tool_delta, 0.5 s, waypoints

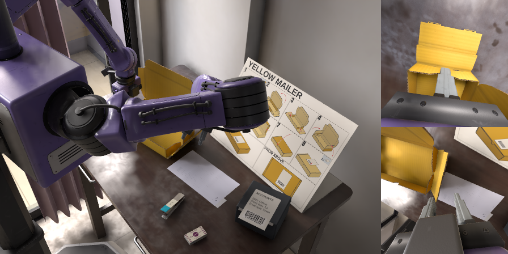R 7 839 885, -19 97 16, 94 23 -24, 44. L -222 914 1118, 0 100 0, 65 0 76, 0. Base. Camera 957, 0 67 74, 100 0 0

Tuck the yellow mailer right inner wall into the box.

R516542570515503550500 L501502508500500500505 B500500500
